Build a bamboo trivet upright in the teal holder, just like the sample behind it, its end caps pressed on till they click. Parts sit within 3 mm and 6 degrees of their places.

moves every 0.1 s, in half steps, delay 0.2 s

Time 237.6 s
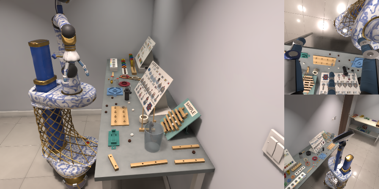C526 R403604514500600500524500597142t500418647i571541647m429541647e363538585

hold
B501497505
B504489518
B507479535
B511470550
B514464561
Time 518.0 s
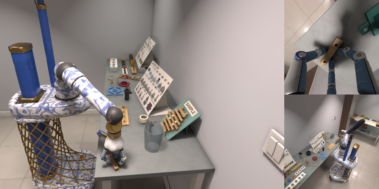C526 R476671413500600500588500548036t500473646i522513646m478513646e415579459

hold
Rt500502501i499499501m501499501
Rt500504501i497498501m503498501
Rt500505500
Rt500506499i496497500m505497500
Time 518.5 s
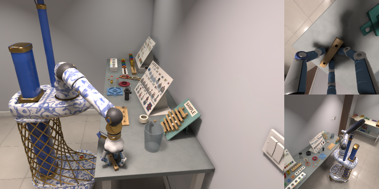C526 R476671413500600500588500548037t500473647i523513646m477513646e415579459

Rt500506500i495497500m505497500
Rt500505500m505497500
Rt500499500i496498500m505497500
Rt500499500i495497500m500500499
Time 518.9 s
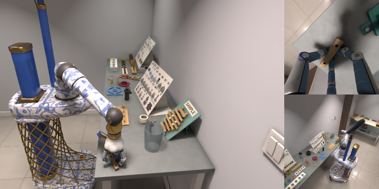C526 R477671413500600500588500548026t500479647i519511647m482511647e415579459

Rt500499499
Ri495497500m498501500
Rt500502499i499499499m501499500
Rt500506498i496497498m506496498
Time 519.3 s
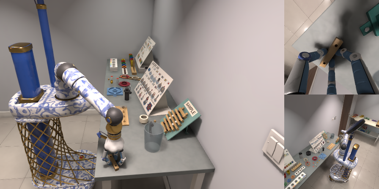C526 R477671413500600500588500548024t500478647i515509647m483510646e415579459

Rt500510497i493495496m510494496
Rt500510496i491494495m510493495
Ri492493495m507494496
Ri496493497m503494498
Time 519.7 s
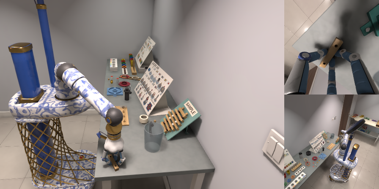C526 R476672413500600500588500548018t500479646i512509646m487509645e415579459

Ri499493498m500494499
Ri500492499
hold
R500500500i496494497m504495497
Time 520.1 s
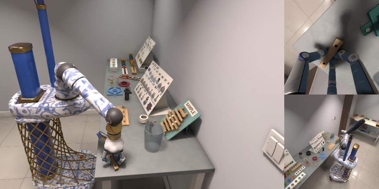C526 R476672413500600500588500548015t500479646i509508644m490508644e415579459

R500482500
R500460502
R506426510
R512400518500502500500
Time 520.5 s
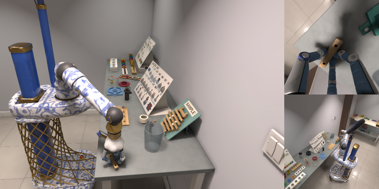C526 R476669413500600500588500548014t500479646i508508644m490508644e415579459

R520384532500510500500
R522380546500516500500
R520384566500524500500
R514396580502528500500e488430544
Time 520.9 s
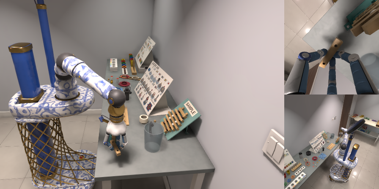C526 R480645419500600499591500542014t500479646i508508644m491508643e415564466

R502410596502530500500e476426550
R490428608502530500500e468420558
R476448614502524500500e460420566
R466466610502518500500e458428564
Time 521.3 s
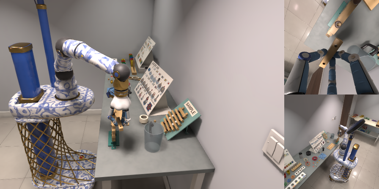C526 R481626438500600499597500522014t500479646i508508644m491508643e410548477

R466482586502510502500
R474492558
R488498528
R496500510
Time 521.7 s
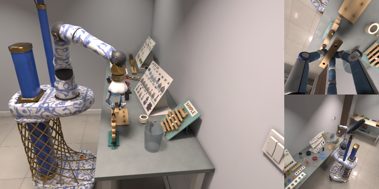C526 R476621456500600499599500514014t500479646i508508644m491508643e404537487

hold
hold
hold
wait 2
R494510496500500504500
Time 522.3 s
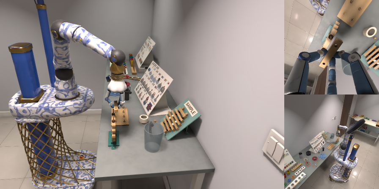C526 R475621458500600500599500514014t500479646i508508644m491508643e403536490

R488520494500500508500
R486526494500500510500
R488526496500500508500
R492522498
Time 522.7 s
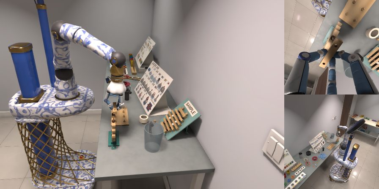C526 R473624457496600500599504514014t500479646i508508644m491508643e404536489

R496516498500500502500
R498508500
hold
R500500500
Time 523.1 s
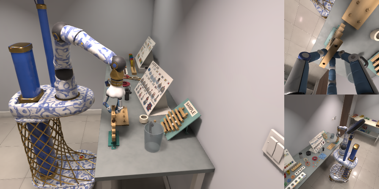C526 R472628457493600501599507514014t500479646i508508644m491508643e405538487

hold
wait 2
R500510500
R500520500
R500524500
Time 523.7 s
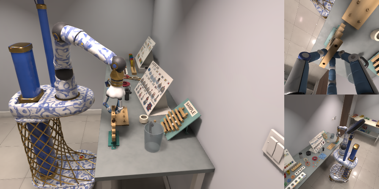C526 R472628457493600500599507514014t500479646i508508644m491508643e405538487

R500522500t500507498i497496498m502496499
R500514500t500502499i499499499m501499499
Rt500499500i501500500m499500500
Ri502500500m499501500
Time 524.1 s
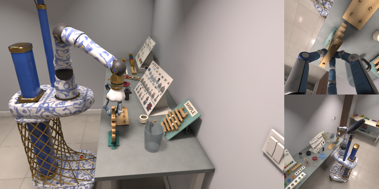C526 R472633457493600501599507514014t500478647i508508644m491508644e406539486

Rt500499499i502501500m498501500
Rt500498499i503501500m497501500
Rt500494500i508504501m492503501
Rt500492500i513505502m489505502
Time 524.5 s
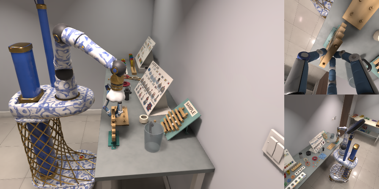C526 R472633457493600501599507514018t500476646i509509644m489509644e406539486

Rt500495500i512504502m489504502
Rt500499500i509503502m492503502
Ri505501501
Rm497501501
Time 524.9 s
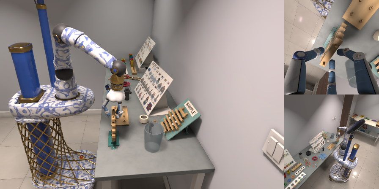C526 R472633457493600501599507514038t500469646i521514646m479513645e406539486

hold
hold
R500480500
R500456504
R502432514
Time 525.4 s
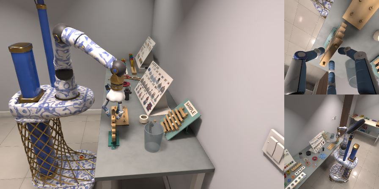C526 R472632457493600501599507514041t500471646i524514646m475514646e406539486

R504422530e486478530
R508434564e488474538
R512456596t500502500i498499500m502499500e492472548
R516480618500494500500e498474552
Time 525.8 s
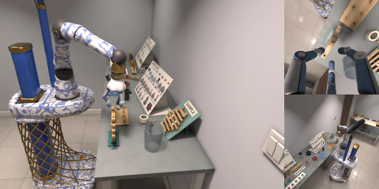C526 R472619461493600500599506514041t500471646i524514646m475514646e404535491

R516496628500490500500t500505499i494496498m506496498e502480550
R517506632502486500500t500501500i501500500m500499500
R515512632504484500500t500503499i496498499m504498499
R513514632504482500500t500500501i501501501m499501501
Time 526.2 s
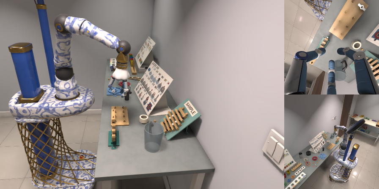C526 R476615486493600499598507519034t500474646i521512646m479512646e403530501

R509516632502482500500t500501500i498499500m502499500
R505516632502480498500t500505499i494496498m506497498
R501518632502478498500t500500501i501501501m499501501e516498522
R497518632504476498500t500499501m498501501e520502516
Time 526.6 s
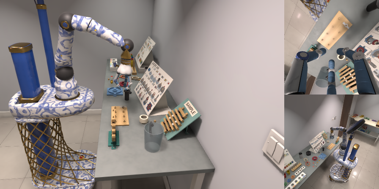C526 R479619518494600499594506534031t500475646i520511646m480511646e406527511

R493520630504474498500
R489520630504474498500t500499500
R485520630502474498500i501500500
R478522628502472500500
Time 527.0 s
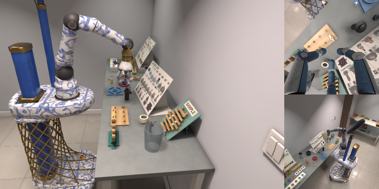C526 R477623545495600500586505550034t500475647i521513647m479512647e411528516

R475524630504472500500
R470524628504472498500e546518530
R466524626504472498500e548522534
R462526624504470498500
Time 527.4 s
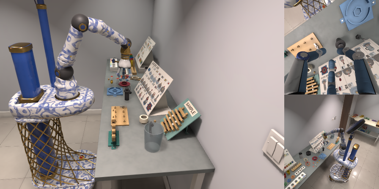C526 R473627569495600499576504564034t500475647i522513647m479512647e418530521

R460526624502470498500
R454526624502470498500
R450528622504472498500
R450528618504472498500e536536572
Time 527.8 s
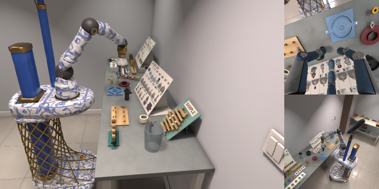C526 R465633596497600499561503579034t500475647i522513647m479512647e428535530

R448528618502470498500e534542578
R448530618502468498500
R446532618502468498500
R448534616504468498500
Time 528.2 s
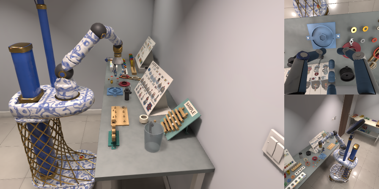C526 R454639621498600499542502591034t500475647i522512647m479512647e436543546

R448536618504466498500
R448538616502466498500
R448540614502466498500e488572598
R452544608502466498500
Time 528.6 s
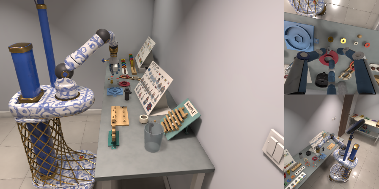C526 R443647646499600499519501598034t500475647i522512647m479512647e438554567

R458546598502468498500
R468540574502480498500
R480530548502490498500
R494516522
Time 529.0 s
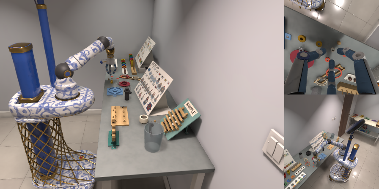C526 R433656668499600499496501600034t500475647i522512647m479512647e434569587

hold
R502498500
R502498500502500500500
hold
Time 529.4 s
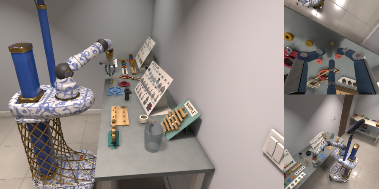C526 R432659672500600499494501600034t500475647i522512647m479512647e431575593

R500500498t500503500i498499500m502499500
R494512496t500503499i496498499m504498499
R488524492t500502500i498499500m502499500
R484536492t500503499i497498499m503498499
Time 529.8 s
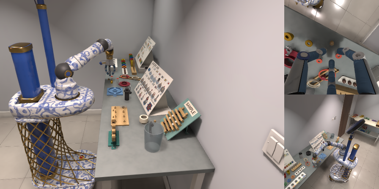C526 R432660672500600500494500600032t500476647i521512647m479512647e431575593

R486538492t500500501i500500501m499500500
R492534494
R498528498i501501500
R500524498
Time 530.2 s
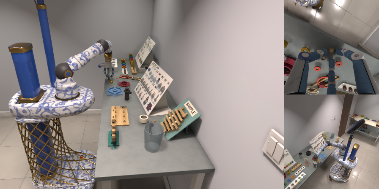C526 R428668671500600500494500600028t500478647i519511647m481511646e432576593

R500520500
R500510500
hold
hold
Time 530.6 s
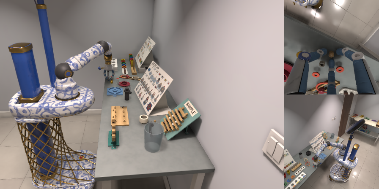C526 R428671670500600500494500600029t500477647i520511646m480511646e432578594

Rt500506500i497498501m504498501
hold
Ri496498500m504498500
Rt500506500i495497500m505497500
Rt500505500i495498500m505497500
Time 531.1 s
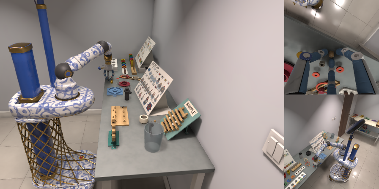C526 R428671670500600500494500600024t500481647i518510647m482510647e432578594

Rt500505500i496498500m505497500
R500506500t500505500i496497500m505497500
Rt500501499i499499499m502499499
Rt500504498i495497497m506497497
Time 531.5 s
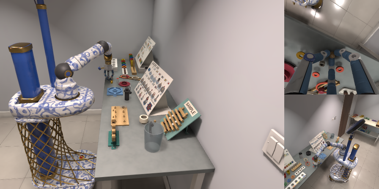C526 R428671670500600500494500600013t500487647i514508647m487507647e432578594

Rt500507496i491495495m510495494
Rt500509496i489494494m511494494
R500504500
hold
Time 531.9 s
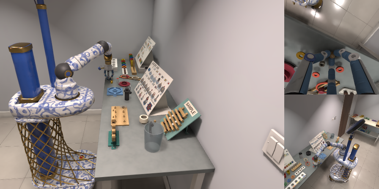C526 R428671670500600500494500600010t500489646i513507646m489507646e432578594

hold
R500484500e506496492
R502462496
R512436476
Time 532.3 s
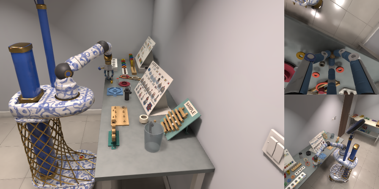C526 R428671670500600500494500600010t500489646i513507646m488507646e432578594

R524424452
R540428424
R552438402
R556450388498504500500e532434398
